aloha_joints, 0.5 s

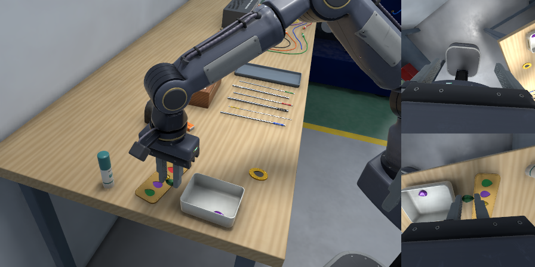R joints 26 44 4 66 -24 64 -42, 547 -443 58, -1 1 -100, 49 -87 -1, 24. L joints -39 36 2 73 -16 84 43, 445 -37 269, 0 0 -100, 0 -100 0, 110. Torso joints 526. Camera 787 -46 555, -49 -61 -63, -81 59 5
[-0.673, 0.635, 0.026, 1.274, -0.285, 1.467, 0.758, 1.00, 0.446, 0.774, 0.077, 1.148, -0.418, 1.125, -0.737, 0.22, 0.526]

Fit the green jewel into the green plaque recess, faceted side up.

[-0.673, 0.634, 0.026, 1.275, -0.284, 1.467, 0.758, 1.00, 0.454, 0.905, 0.063, 0.870, -0.390, 1.242, -0.723, 0.17, 0.526]
